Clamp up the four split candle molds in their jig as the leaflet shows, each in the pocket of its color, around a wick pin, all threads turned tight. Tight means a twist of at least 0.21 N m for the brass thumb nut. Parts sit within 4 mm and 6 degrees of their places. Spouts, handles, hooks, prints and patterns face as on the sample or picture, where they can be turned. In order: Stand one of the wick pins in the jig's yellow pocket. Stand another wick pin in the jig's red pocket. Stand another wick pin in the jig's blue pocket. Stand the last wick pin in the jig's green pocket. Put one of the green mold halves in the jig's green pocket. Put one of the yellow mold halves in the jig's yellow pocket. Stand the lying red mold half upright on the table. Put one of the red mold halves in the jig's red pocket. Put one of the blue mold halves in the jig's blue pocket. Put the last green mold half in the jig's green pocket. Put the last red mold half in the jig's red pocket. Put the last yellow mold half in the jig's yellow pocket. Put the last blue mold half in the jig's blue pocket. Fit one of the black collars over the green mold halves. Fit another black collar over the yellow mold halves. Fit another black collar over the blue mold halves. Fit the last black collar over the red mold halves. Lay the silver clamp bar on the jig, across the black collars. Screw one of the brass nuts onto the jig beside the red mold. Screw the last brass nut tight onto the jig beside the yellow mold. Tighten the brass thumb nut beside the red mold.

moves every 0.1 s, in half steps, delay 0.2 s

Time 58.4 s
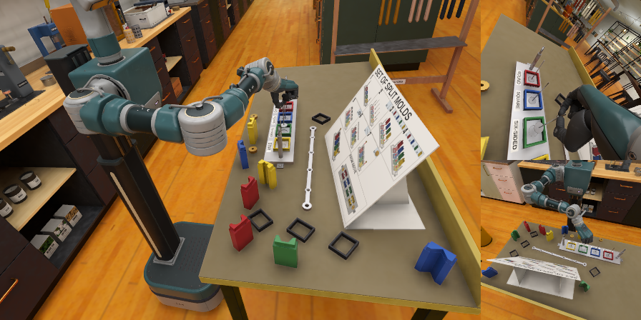C539 R521625477510599510567486572000t518538606i520552608m506543570r490541562l478539556e466579377

R498512502
hold
R498502500498500500500
R498500502
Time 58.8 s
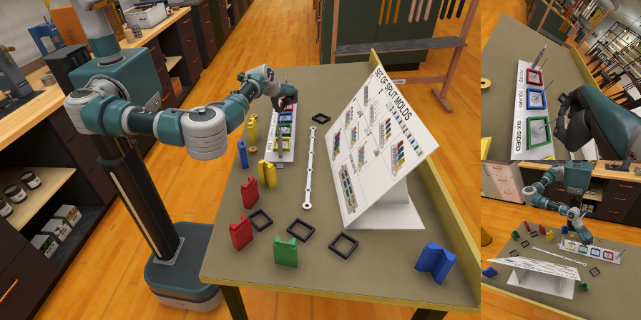C539 R521629478510599511567485572000t518538606i520552608m506543570r490541562l478539556e466581378

hold
hold
hold
R496500500
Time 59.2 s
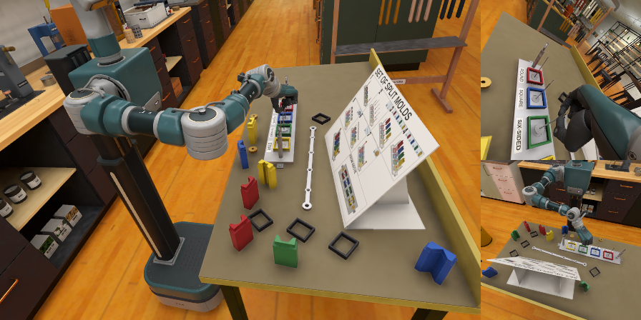C539 R521629478510599510567486572000t518538606i520552608m506543570r490541562l478539556e466581378

hold
R496502500
R496502500
hold
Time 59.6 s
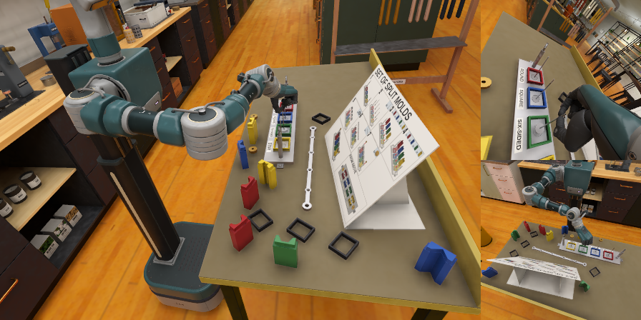C539 R521629477510599510567486572000t518538606i520552608m506543570r490541562l478539556e466581378

hold
hold
hold
hold
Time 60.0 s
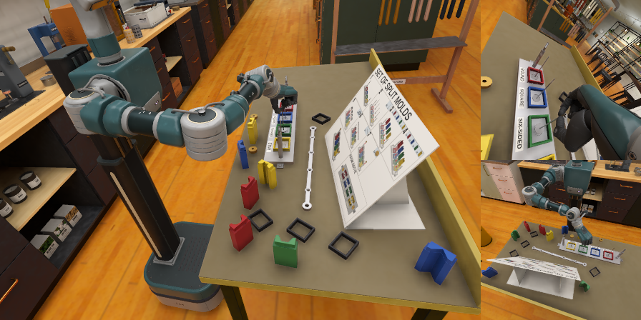C539 R520629477510599510567486572000t518538606i520552608m506543570r490541562l478539556e466581377

R498500502
hold
hold
R498502502
